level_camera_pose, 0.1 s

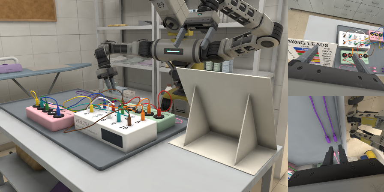R -181 313 1330, 29 92 -27, 69 -1 72, 17. L 157 49 862, -48 79 -39, -64 0 77, 110. Base. Camera 388, 0 26 97, 100 2 0
R455578582529592473569499572017 L539512465452579461436500577110 B500500500

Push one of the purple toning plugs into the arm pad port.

R454584583539584462569500572017
